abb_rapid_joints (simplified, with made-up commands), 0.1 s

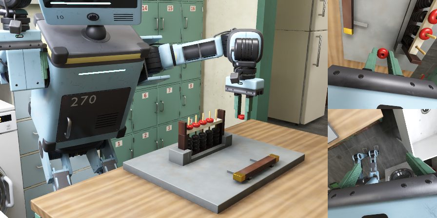R joints 31 128 31 127 138 -89 47, 314 -296 300, 0 0 -100, 0 -100 0, 110. L joints 141 55 -105 99 -78 90 -36, 521 319 149, 1 0 -100, -98 -20 -1, 25. Torso joints 374. Base. Camera 1325 -510 476, -81 53 -26, 55 84 1
T_ROB_R: MoveAbsJ [31.2,127.5,31.1,126.9,138.5,-89.0,46.7], v10, fine, tool0;
T_ROB_R: g_MoveTo 110.0;
T_ROB_L: MoveAbsJ [140.9,54.9,-105.1,99.2,-77.9,90.0,-35.6], v10, fine, tool0;
T_ROB_L: g_MoveTo 25.2;
Set_torso [374.4];
Set_base [0.0,0.0,0.0];

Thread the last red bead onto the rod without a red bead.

T_ROB_L: MoveAbsJ [143.9,56.6,-102.7,108.1,-75.0,92.9,-28.0], v400, fine, tool0;
T_ROB_L: g_MoveTo 21.7;
Set_base [-0.1,0.2,0.0];
